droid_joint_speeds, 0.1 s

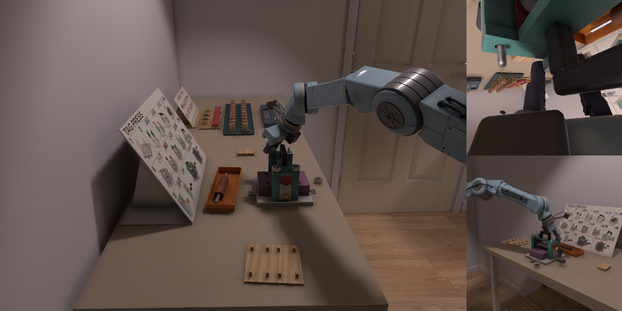R joints -2 70 -23 42 28 52 133, 865 -44 120, 51 10 -85, -17 99 2, 29. Torso joints 581. Base. Camera 127 605 529, 76 -51 -41, -57 -82 -3

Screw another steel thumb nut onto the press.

[0.24, 0.13, 0.35, -0.36, -0.14, 0.43, -0.90, 1.00, 0.000, 0.000, 0.000, 0.00]
